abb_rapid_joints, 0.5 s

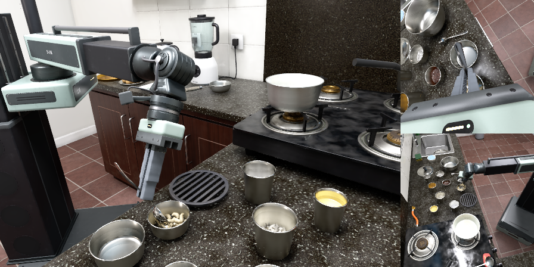R joints 49 201 -31 -83 -76, 443 -657 98, -30 -43 -85, -52 82 -23, 7. Torso joints 656. Camera 527 -1128 429, 6 91 -41, 100 -9 -5
MoveAbsJ [49.4,201.5,-30.5,-82.6,-76.3], vmax, fine, tool0;
g_MoveTo 6.5;
Set_torso [656.3];

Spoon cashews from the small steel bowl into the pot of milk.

MoveAbsJ [48.5,202.1,-30.5,-83.1,-75.6], vmax, fine, tool0;
g_MoveTo 0.1;
